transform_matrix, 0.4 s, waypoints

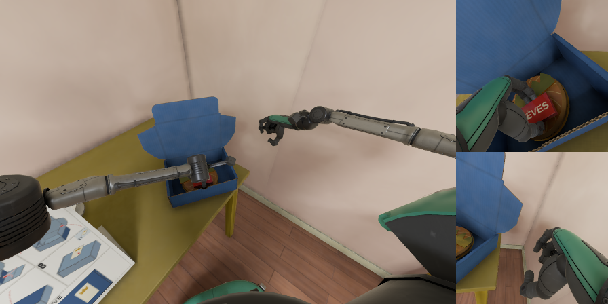R 541 -328 166, 10 36 -93, 97 19 18, 23, tips 16 21 106, 16 73 108, 6 43 74, -10 40 66, -22 39 60. L 506 -58 48, 0 -1 -100, -100 -2 0, 40, tips 15 -18 124, 24 -73 126, 6 -73 125, -10 -43 56, -22 -42 51. Base. Head -18 42. Camera 106 -26 591, 67 -23 -71, -31 -95 2
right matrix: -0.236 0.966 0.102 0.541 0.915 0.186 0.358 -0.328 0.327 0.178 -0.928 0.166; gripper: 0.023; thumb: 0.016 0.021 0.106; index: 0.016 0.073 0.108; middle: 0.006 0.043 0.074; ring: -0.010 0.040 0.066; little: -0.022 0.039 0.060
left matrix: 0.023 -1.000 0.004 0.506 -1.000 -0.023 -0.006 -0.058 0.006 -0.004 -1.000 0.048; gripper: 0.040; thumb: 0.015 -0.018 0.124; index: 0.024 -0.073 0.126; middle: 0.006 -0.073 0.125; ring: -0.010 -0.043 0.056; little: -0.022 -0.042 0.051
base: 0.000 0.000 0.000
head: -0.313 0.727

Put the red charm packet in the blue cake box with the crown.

right matrix: -0.236 0.966 0.102 0.541 0.915 0.186 0.359 -0.328 0.327 0.178 -0.928 0.166; thumb: 0.016 0.020 0.106; ring: -0.010 0.041 0.065; little: -0.022 0.039 0.059
left matrix: 0.023 -1.000 0.004 0.505 -1.000 -0.023 -0.006 -0.057 0.006 -0.004 -1.000 0.046; gripper: 0.043; thumb: 0.015 -0.017 0.124; index: 0.024 -0.075 0.125; middle: 0.007 -0.076 0.125; ring: -0.011 -0.043 0.055
